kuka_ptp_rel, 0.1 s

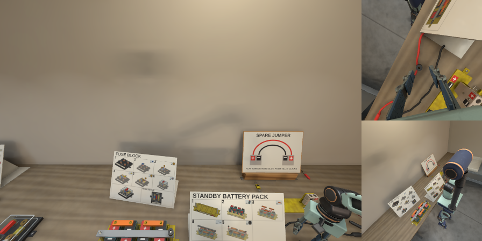R joints -82 -59 -129 102 -59 51 26, 271 -431 86, 0 1 -100, 70 71 1, 48. Torso joints 450. Base. Camera 12 135 798, 90 0 -44, 0 -100 0

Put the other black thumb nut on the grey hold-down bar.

PTP_REL {A1 -0.13, A2 -0.67, A3 -0.46, A4 -0.42, A5 -0.44, A6 -0.29, A7 -0.11}
